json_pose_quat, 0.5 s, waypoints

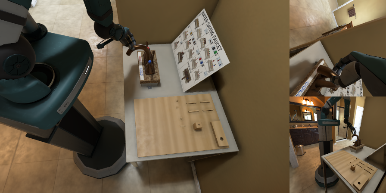R 210 412 230, 48 12 -87, -26 97 0, 14, tips 15 31 124, 24 60 125, 7 61 125. Base. Camera 408 -140 772, -10 46 -88, 97 26 2
{"arm": {"position": [0.210, 0.412, 0.230], "rotation": [0.255, -0.127, 0.958, 0.031], "gripper": 0.014, "thumb": [0.015, 0.031, 0.124], "index": [0.024, 0.060, 0.125], "middle": [0.007, 0.061, 0.125]}, "base": [0.000, 0.000, 0.000]}

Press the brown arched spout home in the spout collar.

{"arm": {"position": [0.219, 0.416, 0.236], "rotation": [0.255, -0.121, 0.959, 0.030], "gripper": 0.000, "thumb": [0.016, 0.037, 0.123], "index": [0.023, 0.057, 0.124], "middle": [0.006, 0.059, 0.124]}, "base": [0.000, 0.000, -0.001]}
